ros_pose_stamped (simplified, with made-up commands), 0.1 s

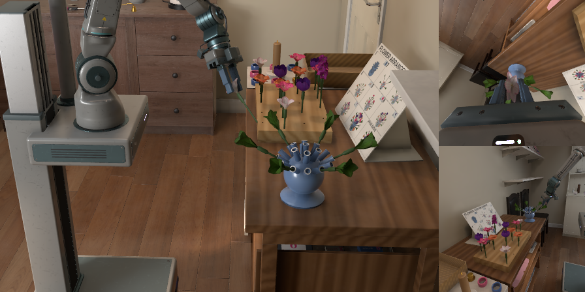R 461 26 260, 34 -46 -82, 65 74 -14, 28. Base. Camera 482 -1599 889, -4 89 -45, 100 4 0
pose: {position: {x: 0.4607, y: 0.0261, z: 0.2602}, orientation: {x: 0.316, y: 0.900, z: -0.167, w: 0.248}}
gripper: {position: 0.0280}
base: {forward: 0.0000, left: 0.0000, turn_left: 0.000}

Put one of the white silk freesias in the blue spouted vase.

pose: {position: {x: 0.4634, y: -0.0032, z: 0.2538}, orientation: {x: 0.191, y: 0.927, z: -0.202, w: 0.253}}
gripper: {position: 0.0193}
base: {forward: -0.0001, left: 0.0000, turn_left: 0.000}
